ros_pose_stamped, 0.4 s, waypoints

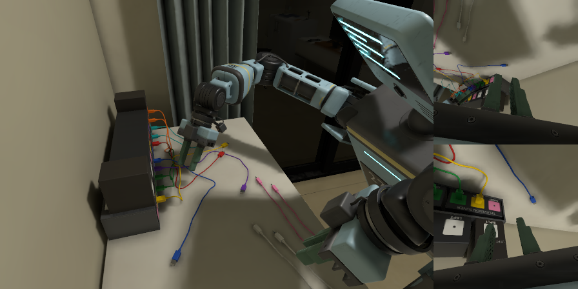R 616 -259 962, 45 33 -83, -60 80 0, 35. L 488 158 1092, 30 -41 -86, 80 60 -1, 14. Base. Camera 667 344 1433, -19 -81 -56, -97 24 -2
right_pose: {position: {x: 0.6165, y: -0.2591, z: 0.9623}, orientation: {x: -0.302, y: 0.908, z: 0.091, w: 0.275}}
right_gripper: {position: 0.0347}
left_pose: {position: {x: 0.4878, y: 0.1584, z: 1.0923}, orientation: {x: 0.433, y: 0.863, z: -0.120, w: 0.232}}
left_gripper: {position: 0.0145}
base: {forward: 0.0000, left: 0.0000, turn_left: 0.000}

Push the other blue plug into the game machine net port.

right_pose: {position: {x: 0.6544, y: -0.1282, z: 0.9239}, orientation: {x: -0.441, y: 0.844, z: 0.139, w: 0.271}}
left_pose: {position: {x: 0.4879, y: 0.1587, z: 1.0918}, orientation: {x: 0.433, y: 0.863, z: -0.120, w: 0.231}}
base: {forward: 0.0001, left: 0.0000, turn_left: 0.000}
